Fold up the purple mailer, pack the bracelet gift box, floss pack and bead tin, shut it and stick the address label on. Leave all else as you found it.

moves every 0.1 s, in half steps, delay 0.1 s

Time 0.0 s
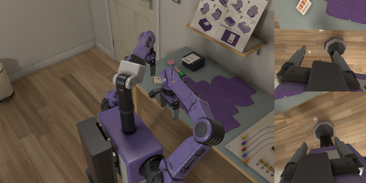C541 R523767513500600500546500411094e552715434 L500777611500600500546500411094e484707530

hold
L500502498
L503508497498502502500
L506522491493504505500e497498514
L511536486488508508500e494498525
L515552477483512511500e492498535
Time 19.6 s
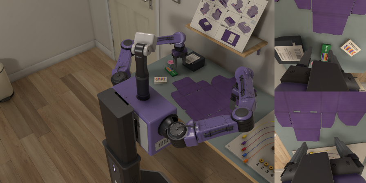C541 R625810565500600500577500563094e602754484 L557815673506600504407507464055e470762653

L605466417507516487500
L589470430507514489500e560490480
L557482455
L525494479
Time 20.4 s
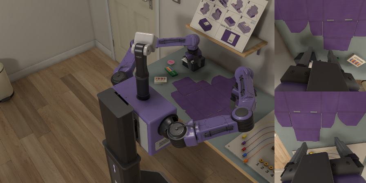C541 R625810565500600500577500563094e602754484 L577809657514599507405515474055e486758648

R540562531500484500460 L552562516501516504500
R556594545500480500461 L569596521498520508500
R556606543500480500500e501568562 L569610521497520512500
R541604529500486498500 L548610515494514517500
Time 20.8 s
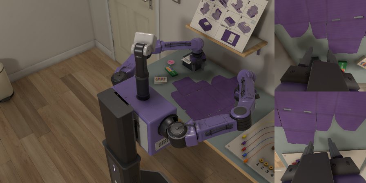C541 R632822570499600500571501570050e603759490 L586820659511599505402512482050e495763645

R519594515 L525600506491508521500
R505570505 L506574499493502515500
R500548500 L500550498
R500524502 L498526502
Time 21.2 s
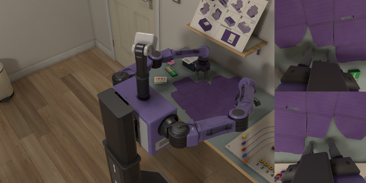C541 R636838573500600500568500573050e602769497 L591837660500600500401500487050e511773634

hold
hold
hold
R497506503 L502504498
R497502505500498500500 L503502497
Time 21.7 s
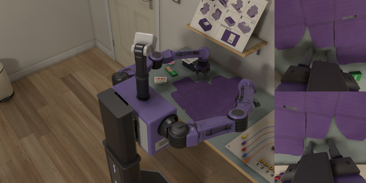C541 R636838573500600500568500573050e602770497 L590838660500600500401500487049e512774633

R493502511 L504500491
R491502514 L507500487
R492502517 L508500483
R493502515 L509500486e501506496
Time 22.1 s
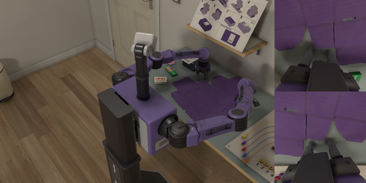C541 R635838574500600500567500574050e602770498 L591838659500600500401500487050e512774633

R495502511 L507500489
hold
hold
R494498507 L503498495
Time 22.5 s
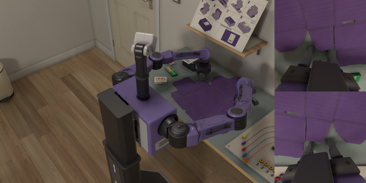C541 R635838576501600500567500574050e602770500 L592838658500600501401500487050e512775633

R494494507 L503494495
R494488507498502500500 L503486495502498500500
R494480507495502497500 L504482493505498503500
R494474507491502496500 L504476491509498504500
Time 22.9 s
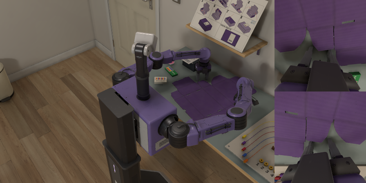C541 R634838576501600499567500574051e602769500 L592838658500600501401500487050e512774633

R494472509491502496500e492490525 L507474489511500505500
R496472509491502496500e491492521 L507474489509500504500
R494478509 L504478491503498503500
R500494498506512501500 L498494500495486497500
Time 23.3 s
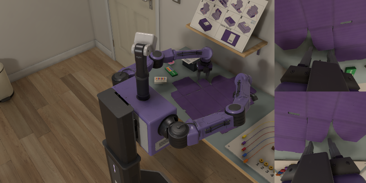C541 R634833576504600492567503574051e600767504 L592833658496600509401497487050e513771632

R505510485515524505500 L491512512488474491500
R509526477517536506500 L488528518486464491500
R507532479513542507500 L488532518485460493500
R503528486513544507500 L490528510487458493500
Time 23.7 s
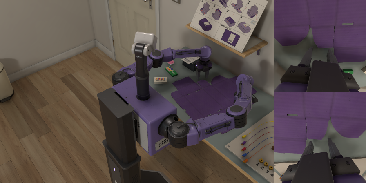C541 R635834575502600497576500565050e602767499 L591834659499600504403500475050e511771633

R500518492514542509500 L492518507485458493500
R496506499520530513500 L496506499478470489500
R496498501527516516500e508518453 L501498496470484485500
R495488505533506518500 L503488495467494484500
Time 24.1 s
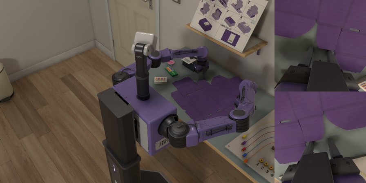C541 R635838573497600506590500544050e603768494 L590838660504600494413500452050e509773636

R496478509533502518500 L504478491467498482500
R493466515531500517500 L507466485471498481500
R489458522528500514500 L511458478478498479500
R480454533520498511500 L517452469488496473500
